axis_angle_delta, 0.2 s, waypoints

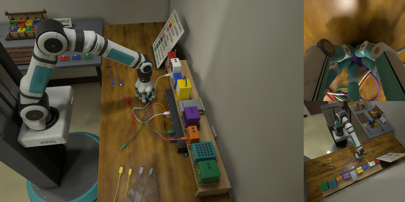R 571 128 15, 0 -1 -100, 38 -92 1, 17, tips 0 -13 144, 12 -3 147, 12 14 145, -12 13 146, -12 -4 146. Base. Camera 507 -608 906, 9 62 -78, 99 -13 1

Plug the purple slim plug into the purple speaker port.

position: -0.3 0.7 0.1; gripper: 0.2; thumb: 0.0 0.1 -0.1; index: -0.8 0.2 -0.4; middle: -0.5 -0.3 -0.2; ring: 0.5 -0.3 -0.3; little: 0.6 0.2 -0.4
base: 0.0 0.0 0.0
